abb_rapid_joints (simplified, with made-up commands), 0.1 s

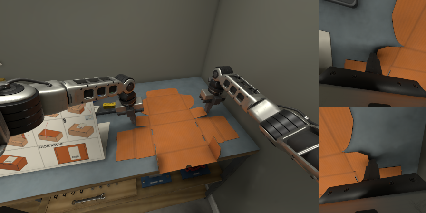R joints 54 29 -36 52 49 -93 4, 562 -326 884, 0 6 -100, 5 -100 -6, 0. L joints 82 8 -106 54 94 -70 50, 544 50 885, 1 -3 -100, 6 -100 3, 0. Torso joints 481. Base. Head -9 43. Camera 122 -12 1359, 72 -11 -68, -15 -99 0
T_ROB_R: MoveAbsJ [53.6,29.1,-36.5,51.9,48.9,-92.8,3.9], v10, fine, tool0;
T_ROB_R: g_MoveTo 0.0;
T_ROB_L: MoveAbsJ [81.7,7.6,-106.4,54.2,94.3,-69.7,50.4], v10, fine, tool0;
T_ROB_L: g_MoveTo 0.0;
Set_torso [480.9];
Set_base [0.0,0.0,0.0];
Set_head [-8.6,43.0];

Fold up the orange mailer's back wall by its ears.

T_ROB_R: MoveAbsJ [54.3,29.2,-32.4,50.5,54.8,-94.7,0.8], v200, fine, tool0;
T_ROB_L: MoveAbsJ [82.1,10.3,-103.0,57.5,96.3,-67.8,49.3], v150, fine, tool0;
Set_base [-0.1,0.0,0.0];
Set_head [-8.5,43.0];
